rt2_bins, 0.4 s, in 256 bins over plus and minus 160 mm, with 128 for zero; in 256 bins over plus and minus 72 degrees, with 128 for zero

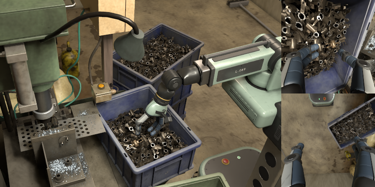R 616 90 387, 1 0 -100, 0 100 0, 126, tips 0 -75 146, 12 74 147, -12 74 147. L 40 695 76, -6 38 -92, -14 91 38, 50, tips 0 35 146, 12 -32 147, -12 -33 146. Camera -778 1093 1078, 68 -31 -66, -36 -93 5

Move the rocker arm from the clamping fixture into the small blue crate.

0 128 128 128 128 128 128 0 128 128 128 128 128 128 128 128 128 128 123 172 124 127 129 155 128 128 128 128 128 128 128 128 128
